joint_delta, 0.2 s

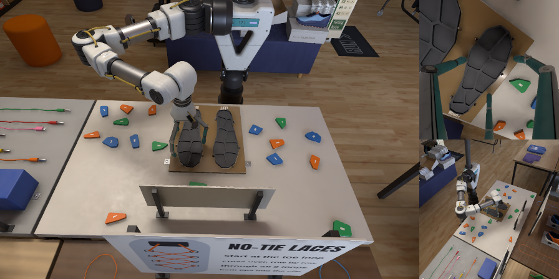R joints 89 62 -83 117 -92 93 -35, 435 -223 32, 0 0 -100, -1 -100 0, 128, tips 0 -67 200, 62 36 200, -62 36 199. Torso joints 292. Base. Camera 992 -161 733, -63 3 -78, 1 100 3

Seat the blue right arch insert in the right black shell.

R510534511503517514477479t500512500i490495500m511494500 B500500500
